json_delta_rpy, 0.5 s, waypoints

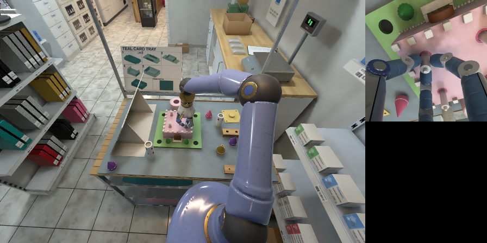R 535 152 118, -3 2 -100, 80 60 -1, 14, tips 0 -17 146, 13 7 147, -12 6 146. Base. Camera 17 154 758, 64 2 -77, 3 -100 0

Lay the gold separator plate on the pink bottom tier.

{"arm": {"position": {"x": 0.0, "y": -0.2, "z": 0.2}, "grip": 0.17, "thumb": {"thumb_x": 0.0, "thumb_y": -4.3, "thumb_z": 0.0}, "index": {"index_x": 4.3, "index_y": 2.7, "index_z": 0.1}, "middle": {"middle_x": -5.0, "middle_y": 3.2, "middle_z": 0.1}}}
